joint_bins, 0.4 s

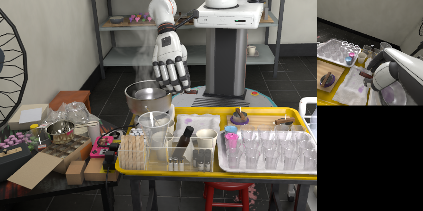R joints 15 42 106 82 31 -105, 684 -17 178, -3 31 -95, 99 12 0, 34, tips 22 39 177, 30 94 178, 6 96 178, -18 96 173, -39 98 155. Torso joints 418. Base. Camera 1780 273 661, -84 -31 -44, -32 95 -5

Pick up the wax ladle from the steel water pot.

129 136 125 138 129 116 51 128 131 127 128 126 128 128 125 128 128 126 128 128 128 128 128 128 128 128
